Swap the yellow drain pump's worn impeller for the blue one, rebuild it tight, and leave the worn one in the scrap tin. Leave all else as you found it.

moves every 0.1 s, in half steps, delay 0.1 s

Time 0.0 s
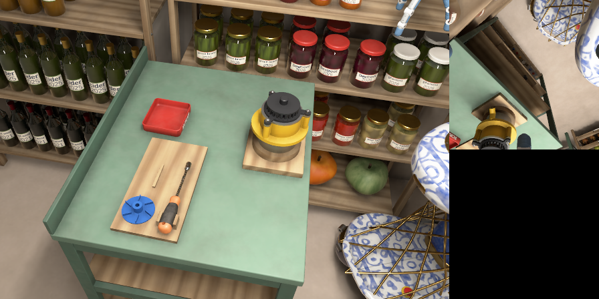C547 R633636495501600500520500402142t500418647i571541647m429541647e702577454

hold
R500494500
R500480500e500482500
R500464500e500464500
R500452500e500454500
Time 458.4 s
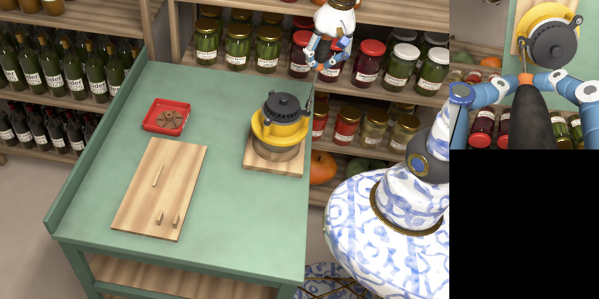C547 R562637450495600504405494532019t500485646i516509645m484509646e607557380

R499500504498378499500
R499498504501378498500
R499498502501376498500
R499500502501376498500
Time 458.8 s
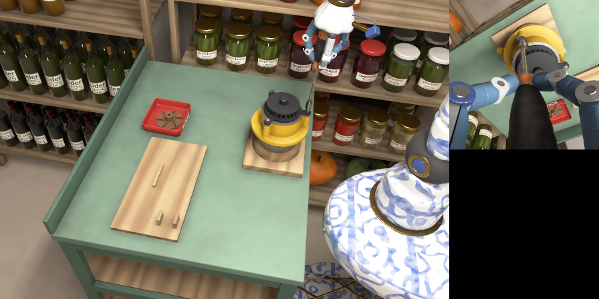C547 R562637451494600498416494446019t500485646i516509645m484509646e605558383

R496500502500378500500t501505498
R496498502500386500500t501505498
R499498502500426500500
R500500500t501505497
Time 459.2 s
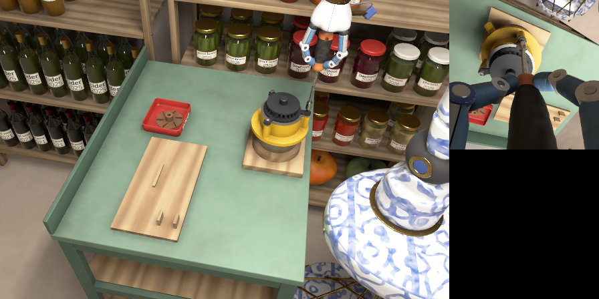C547 R561637451497600494484494401018t500486646i516509645m484509646e603558386

Rt501505497
Rt501505498
R500500500t501505498
R500508500t501505498
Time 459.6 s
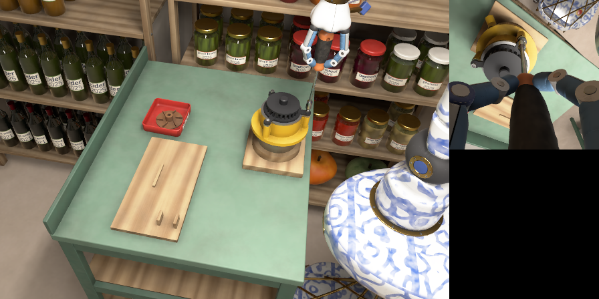C547 R561638451498600494489494401019t500485645i516509645m484509646e603558386

R501514498500508500500t501505498
R501512498500548500500t501505498
R503504500502594501500t501505498
R504502498500618500500t501505498
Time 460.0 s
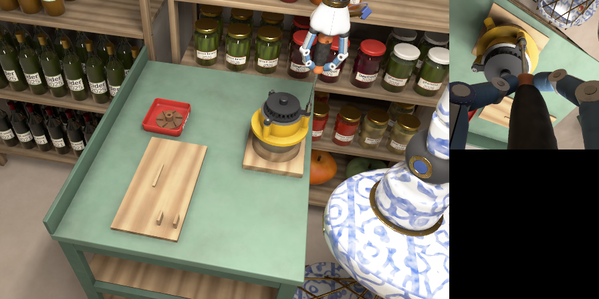C547 R562640451497600495466494406018t500486646i516509645m484509645e604558385

R503502497499624502500t501505498
R500502497499624502500t501505498
R501502496499624502500t501505498
R501502496500624500500t501505498
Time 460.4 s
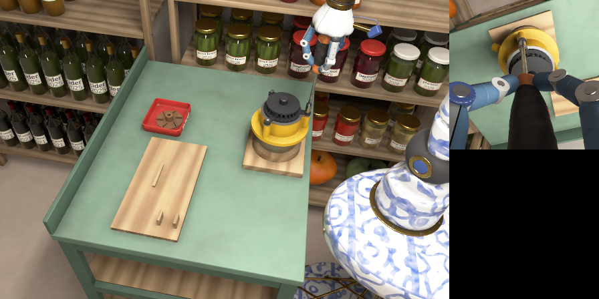C547 R562640450494600500406494467018t500486646i516509645m484509645e606557382

R500502497500624500500t501505498
R500502497500624500500t501505498
R498502496499624502500t501505498
R497502497500624503500t501505498
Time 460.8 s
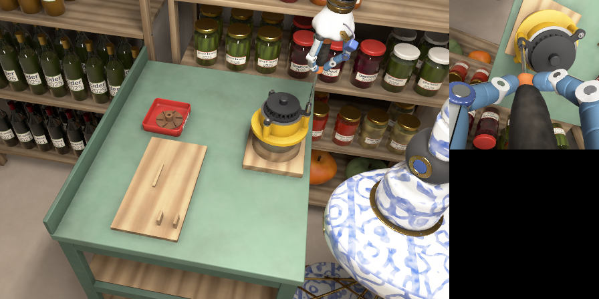C547 R562640450496600505415494553018t500486646i516509645m484509645e607557380

R497502497502622501500t501505498
R496502499500622500500t501505498
R496502499499624502500t501505498
R496502502499624502500t501505498
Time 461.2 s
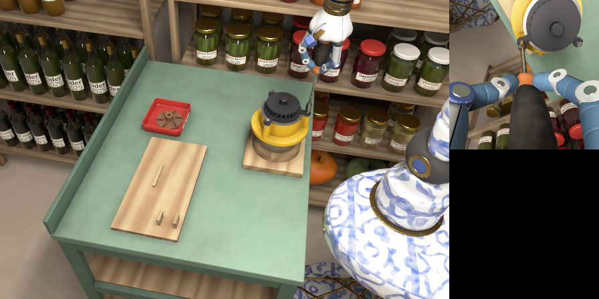C547 R562640449501600507487493599018t500486646i516509645m484509645e606557380

R496502502499624502500t501505498i473495486
R496502502499624502500t501505498
R497502503500624500500t501505498
R497502503500624500500t501505498
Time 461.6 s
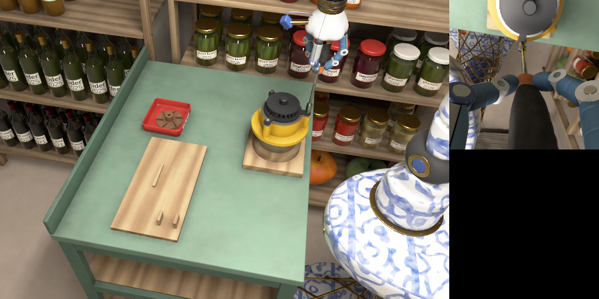C547 R561640450506600503570494571018t500486646i516509645m484509645e603558384

R497504503502624501500t501505498
R500504503500624503500t501505498
R500502503499616502500t501505498
R500502503500574500500t501505498
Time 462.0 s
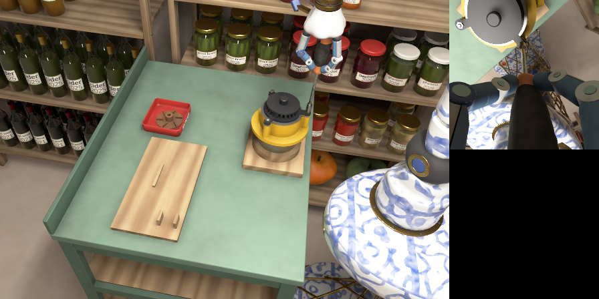C547 R561640450506600498599494491018t500486646i517509645m484509645e602558387

R499504502500530500500t501505498
Rt501505498
Rt501505498
R500500500500496500500t501505498
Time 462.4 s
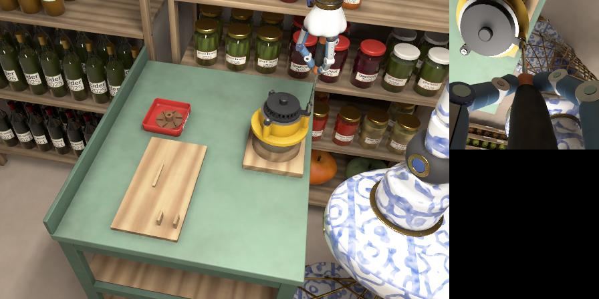C547 R561640450506600497595494469018t500486646i517509645m484509645e602558387

R500488500497480500500t501505498
R500474500497458500500t501505497
R500464500496430502500t501505497
R499464502495406503500t501505497
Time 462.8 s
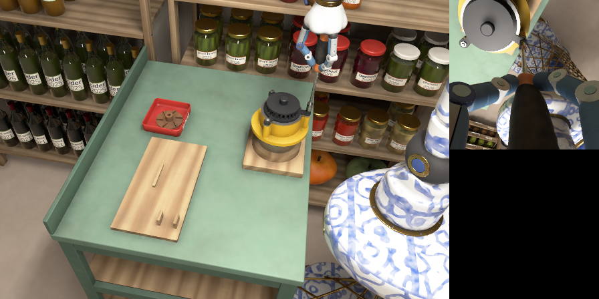C547 R561636450506600497599494490018t500486646i517509645m484509645e602558386

R494474508495394503500t501505498
R489484514493392505500t501505498i473495485
R485492519493392505500t501505498
R484498520495392506500t501505498
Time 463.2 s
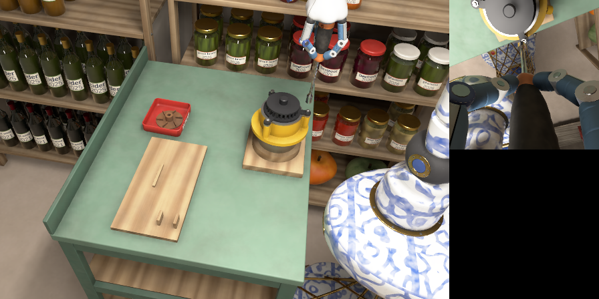C547 R559631452505600496579498562019t500485645i517509645m484509645e601558388

R482500522497392507500t501505498
R481500523498392506500t501505498
R481500523498392506500t501505498
R480500522498390506500t501505498
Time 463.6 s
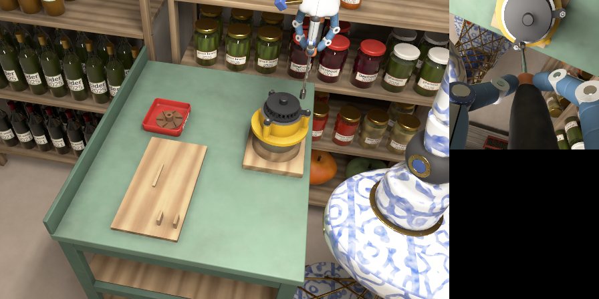C547 R555631457503600497512503599019t500485646i517509645m484509645e598559393

R481500523498392506500t501505498
R481500523498392506500t501505497
R481500523498392506500t501505497
R482498522499392507500t501505498
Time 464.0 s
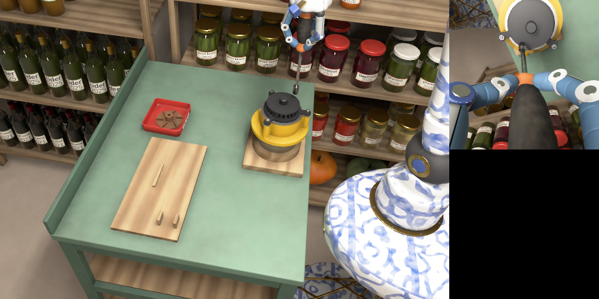C547 R551632462501600496437504578019t500486645i517509645m484509645e595560398

R482498522499392507500t501505498
R481500523502392507500t501505498
R481500523502392507500t501505498e497508529
R482498522502392507500t501505498
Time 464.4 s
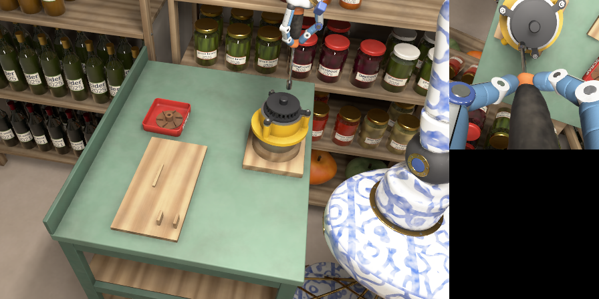C547 R547632467499600496400500510019t500485646i517509645m484509645e594562404

R482500522502392507500t501505498
R481500520502392507500t501505498
R481500520502396507500t501505498
R484500520504404508500t501505498
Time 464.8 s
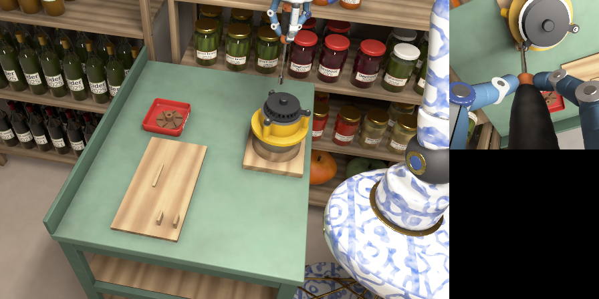C547 R543632471498600495423495436019t500486646i517509645m484509645e593564410

R489498517503426505500t501505498
R492498509503452503500t501505498
R496498505502476501500t501505497
R499500502t501505497m527494485
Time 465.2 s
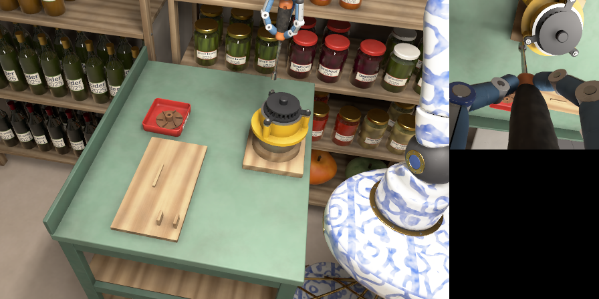C547 R540632474497600495461494408019t500486646i517509645m484509645e592565413

Rt501505498
Rt501505498
R500502497t501505498
R498514483t501505498
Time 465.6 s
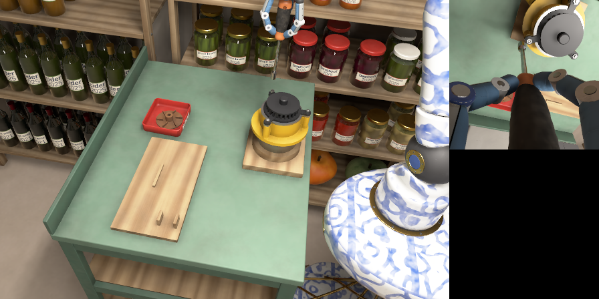C547 R540632474496600495463494407019t500486646i517509645m484509645e592565413

R498526470t501505498
R499526476497500500500t501505498
R499522492t501505498
R500518503t501505498
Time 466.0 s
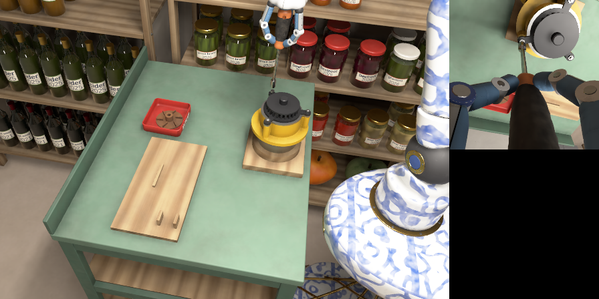C547 R540637470496600494463493408019t500486646i517509645m484509645e593564411

R502514501500508500500t501505498
R503506497500546500500t501505498
R503502497500588500500t501505497
R501504498500610500500t501505497
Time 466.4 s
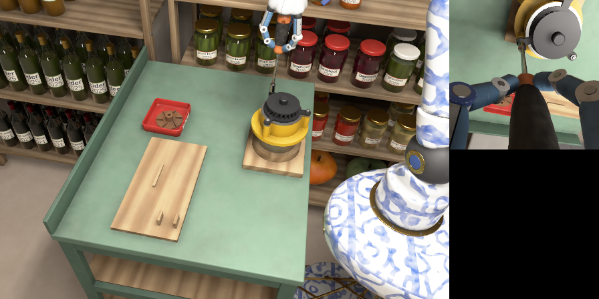C547 R540639470495600495443493418018t500486646i517509645m484509645e593564409

R503502497500614500500t501505498
R501502496499614502500t501505498
R500502497499614502500t501505498
R500502497500614500500t501505498
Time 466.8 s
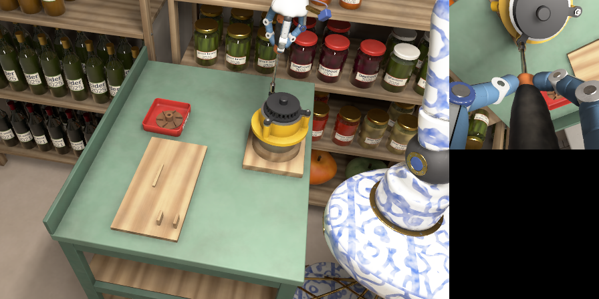C547 R541639469493600500401493486018t500486645i517509645m484509645e593562404

R498502496500614500500t501505498
R498502496499614502500t501505498
R497502497499614502500t501505498
R497502497497614500500t501505498
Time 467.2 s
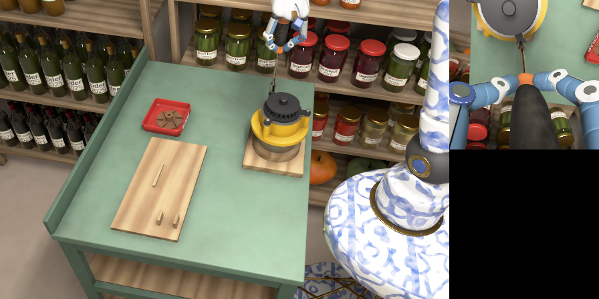C547 R540639469495600506423493564018t500486646i517509645m484509645e592562401

R497502497497614500500t501505498
R496502499500614500500t501505498e492504507
R496504499500614500500t501505498
R496504502500614500500t501505498
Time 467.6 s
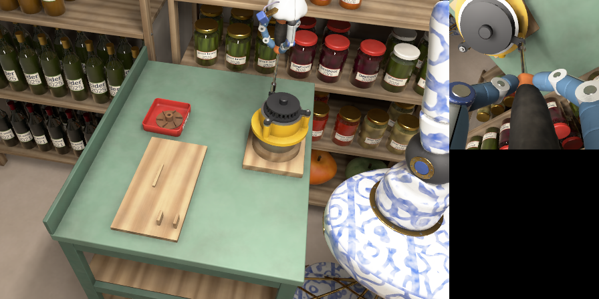C547 R540639469501600507495493600018t500486646i517509645m484509645e590562402

R494502501499616502500t501505498
R496504502499616502500t501505498
R497504503499614502500t501505498
R497504503500614500500t501505497
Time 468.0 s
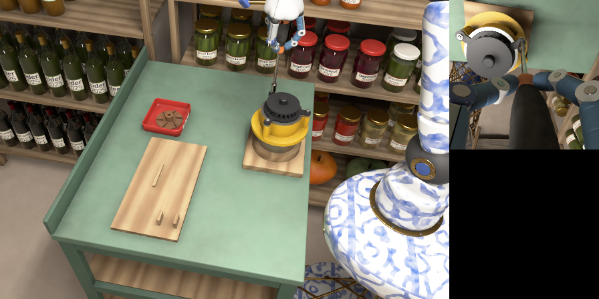C547 R539639469505600504571493570018t500486646i517509645m484509645e586564404

R497504503500614500500t501505497
R499504504499614502500t501505498
R499502504499606502500t501505498
R500496503500568500500t501505498
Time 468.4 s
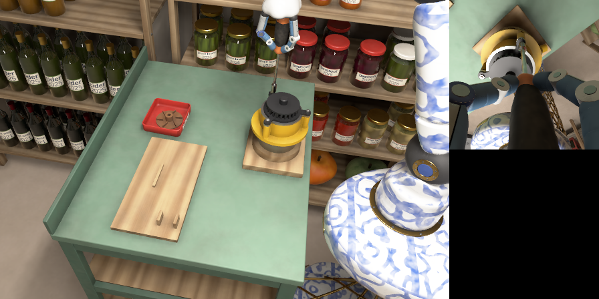C547 R539639469506600499600494496018t500486645i517509645m484509645e582565405

R500488500500518500500t501505498
R500488497500454500500t501505498
R500492497500406500500t501505498
R500496497501382498500t501505498
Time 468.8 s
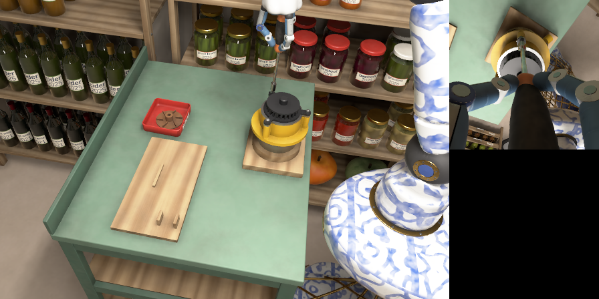C547 R539638469506600499600494500019t500486646i517509645m484509645e583565405

R501498496501378498500t501505498
R503498497501378498500t501505498
R503498497500378500500t501505497
R504498498500378500500t501505497
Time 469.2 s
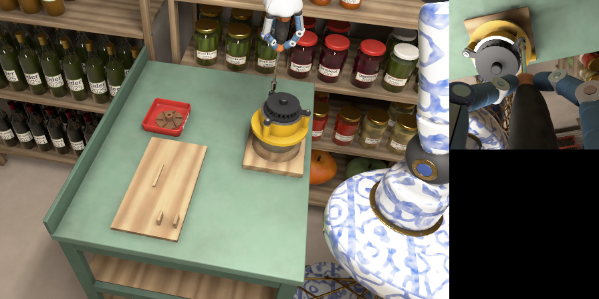C547 R539637469505600505564493577019t500486646i517509645m484509645e587563402

R504498498500378500500t501505498
R506498499501376498500t501505498
R504500501501376498500t501505498
R504500501501378498500t501505498
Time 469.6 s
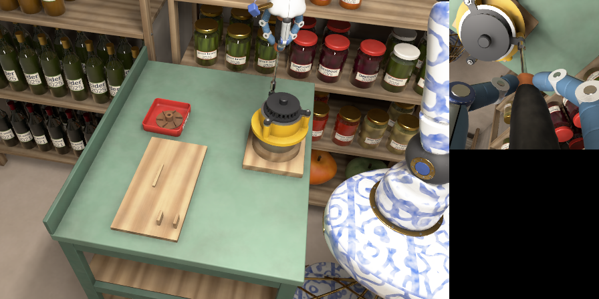C547 R540637469499600507479493598019t500486646i517509645m484509645e591562401

R503500503500378500500t501505498
R503498503498378499500t501505498e513500513
R502498504500378497500t501505498
R502500504501378498500t501505498
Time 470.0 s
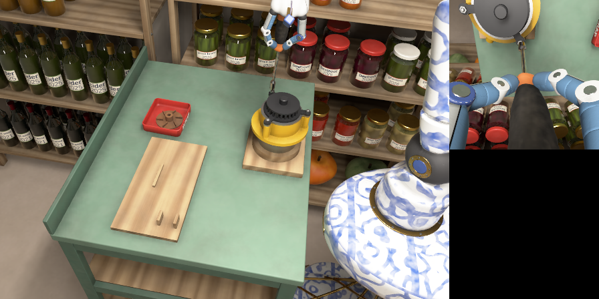C547 R541637469494600504411493545019t500486646i517509645m484509645e593562403

R500500503500378500500t501505497
R499498504500376500500t501506497
R499498504500384500500t501505498
R500500503500428500500t501505498
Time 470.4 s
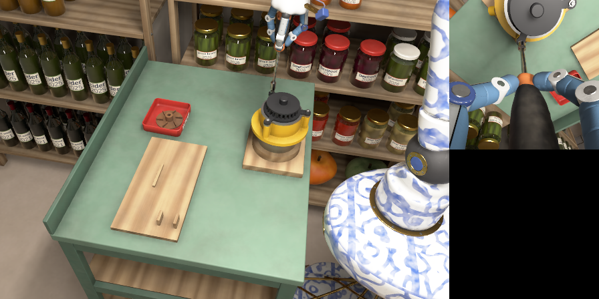C547 R540637470493600498409493459018t500486645i517509645m484509645e593563407

R500500500502474501500t501505498
Rt501505498
R500498500501500498500t501505498
Rt501505498
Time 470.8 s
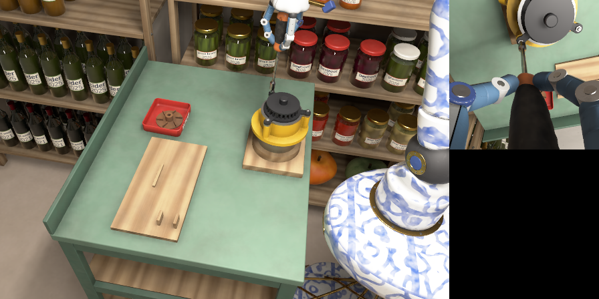C547 R540637470493600497420493441018t500486646i517509645m484509645e593563407

R500500500500500500500t501506497
Rt501505497
R500498500500492500500t501505497
R497498500500450500500t501505498
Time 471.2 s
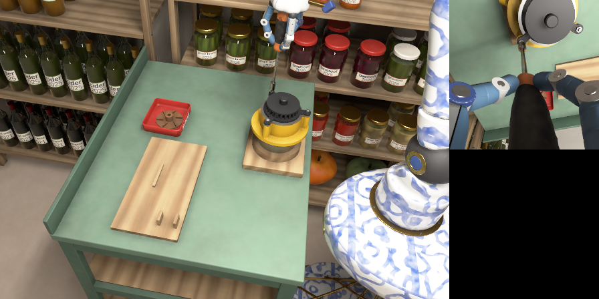C547 R541637470494600497420493440018t500486645i517509645m484509645e593563407

R496498502500406500500t501505498
R497500503500382500500t501505498
R499500502501386498500t501505498
R498500499501428498500t501505498
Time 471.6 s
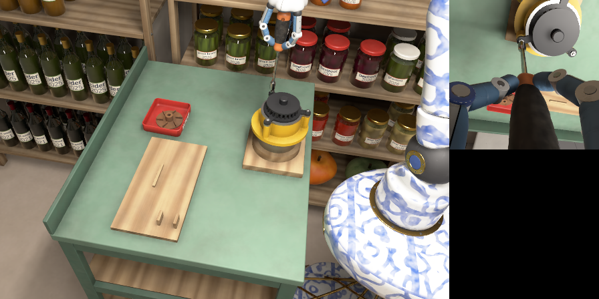C547 R540637470497600494475493403019t500486645i517509645m484509645e592565411

R500498500500472500500t501505498
R500498500t501505498
Rt501505498
Rt501506498
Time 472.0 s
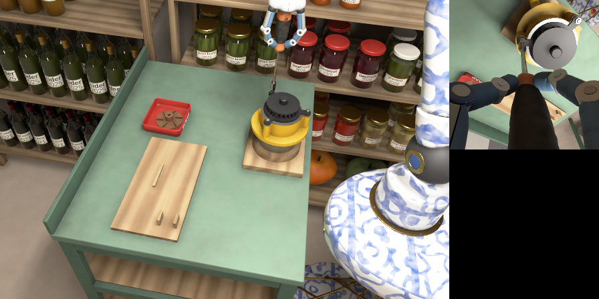C547 R540637470499600493497493400019t500486646i517509645m484509645e592565412

R500508500t501506497
R500516500500508500500t501505497
R503512500500550500500t501505497
R504504498500596500500t501505498
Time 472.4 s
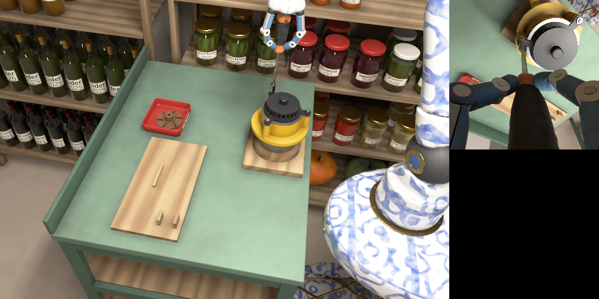C547 R540639470498600493490493401018t500486645i517509645m484509645e592565412

R504502498500618500500t501505498
R501502498500622500500t501505498
R503502497500624500500t501505498
R503502497499626502500t501505498
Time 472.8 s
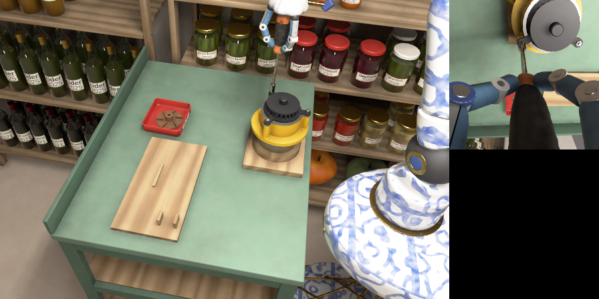C547 R540639470494600497420494441018t500486645i517509645m484509645e592563407

R503502497499624502500t501505498
R501502496500622500500t501505498
R498502496500622500500t501505498
R498502496499622502500t501505498
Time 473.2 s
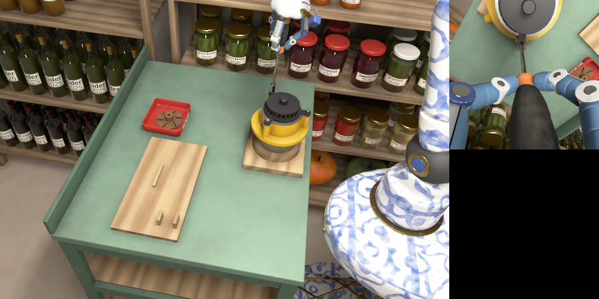C547 R541639469494600503404493526018t500486646i517509645m484509645e592562402

R497502497499622502500t501505498e498500496
R497502497499622502500t501505498
R497502500500624500500t501505498
R496502499500624500500t501505498
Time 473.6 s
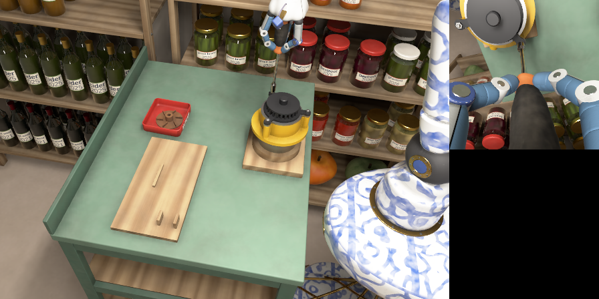C547 R540639469498600507460493591018t500486646i517509645m484509645e591562402

R494502501499622502500t501505498
R496502502499622502500t501505498
R496504502499622502500t501505498
R496504502499622502500t501505497
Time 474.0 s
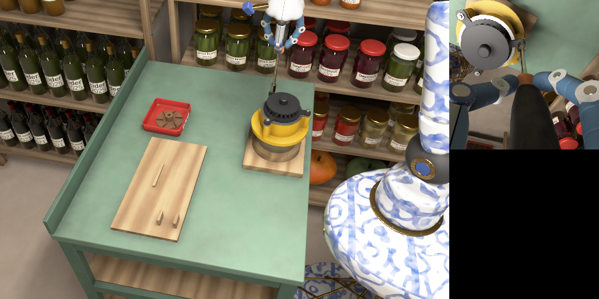C547 R540639469504600505546493588018t500486646i517509645m484509645e587563403

R497502503500624500500t501505497
R499504504498622499500t501505498
R499504504499624502500t501505498
R499502504499614502500t501505498
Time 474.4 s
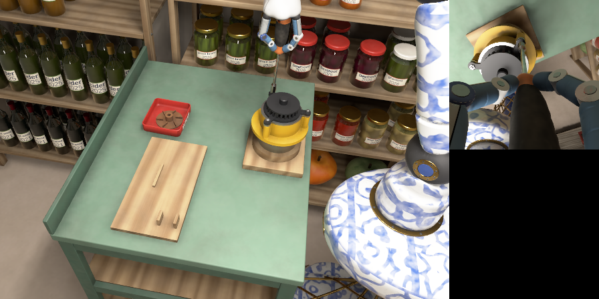C547 R539639469507600500598493519018t500486645i517509645m484509645e583565404

R500494503500574500500t501505498
R499488502500520500500t501505498
R500488497500456500500t501505498
R501492496501404498500t501506498
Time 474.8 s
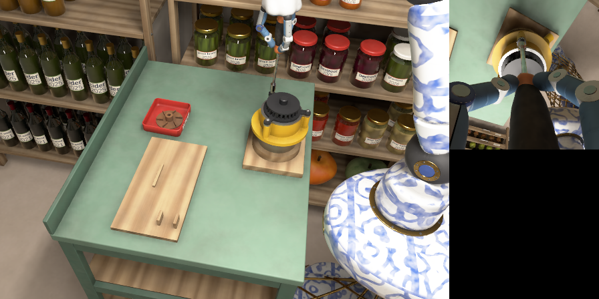C547 R539638470506600498598494482019t500486646i517509645m484509645e582565405

R501496496501382498500t501506498
R503498497500378500500t501506497
R503500497500378500500t501505497e524492496
R503498497500378500500t501505497
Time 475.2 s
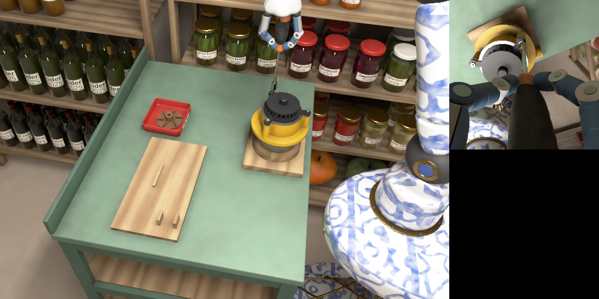C547 R539637469506600503579494561018t500486646i517509645m484509646e586563403

R504498498501378498500t501505498
R503498500501376498500t501505498
R504498501500378500500t501505498
R504500501500378500500t501506497
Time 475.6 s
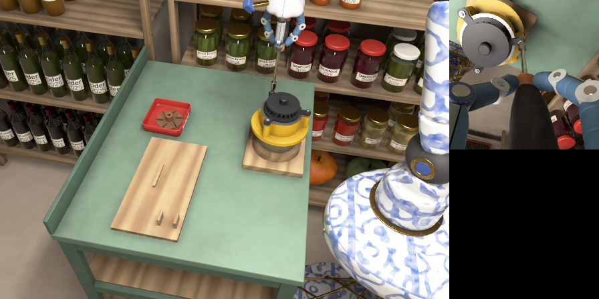C547 R540637469501600507502493600018t500486646i517509645m484509646e590562402

R504498501500378500500t501506497
R502498501501378498500t501506497
R503500503501378498500t501505498
R503500503501378498500t501505498
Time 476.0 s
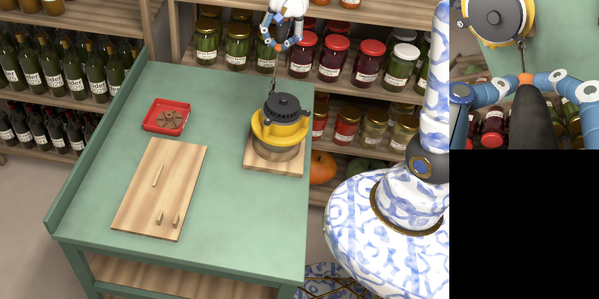C547 R540637469495600505423493564018t500486645i517509645m484509646e592562402

R502500504501378498500t501505498
R499498504501376498500t501506497
R499498504500378497500t501506497
R500500503498378499500t501505497e504508527
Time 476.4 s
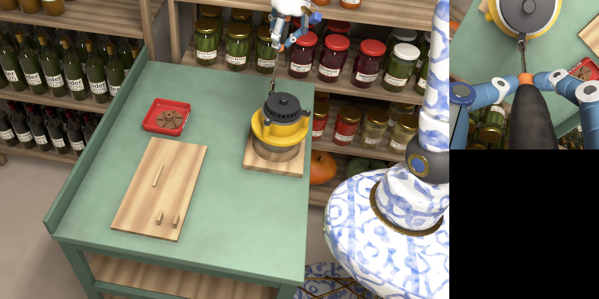C547 R540637470493600500402493480018t500486646i517509645m484509646e592563405

R499500504500376500500t501505498
R499498504502378501500t501505498
R494498501501378498500t501505498
R496500499501386498500t501506498
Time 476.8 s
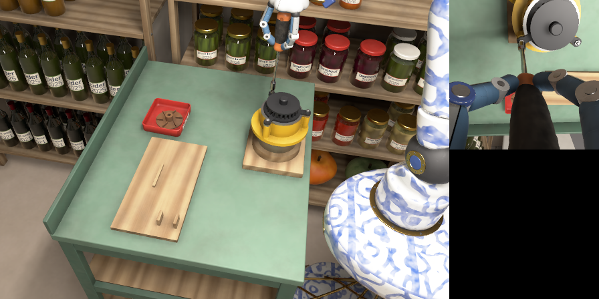C547 R540637470496600495454493411018t500486646i517509645m484509646e592564410

R497500500500428500500t501506498
R502498501500472500500t501505497
Rt501505497
Rt501505497
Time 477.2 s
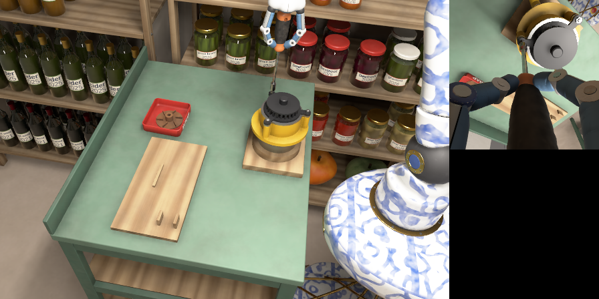C547 R540637470499600493497493400018t500486646i517509645m484509646e592565412

R500502500t501505498
R500508500t501505498
R500516500502508501500t501505498
R501512498502550501500t501506498
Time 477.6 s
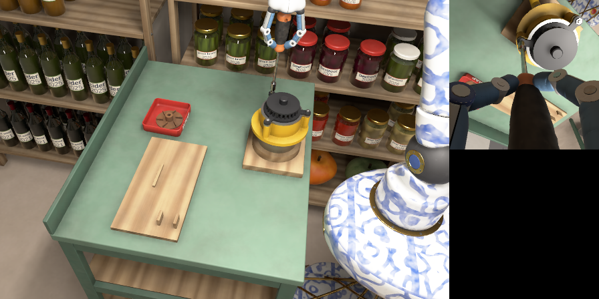C547 R540638470499600494496494400019t500486646i517509645m484509646e592565412

R503504497502594501500t501506498
R504504498499618502500t501505497
R503504497499624502500t501505497
R503502497499624502500t501505497
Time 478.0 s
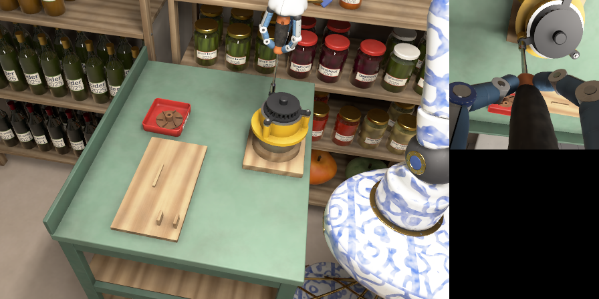C547 R540639470495600497435494424018t500486645i517509645m484509645e592563408

R501502496497624500500t501505498
R500502497497624500500t501505498
R500502497500624500500t501505498
R500502497500624500500t501505498
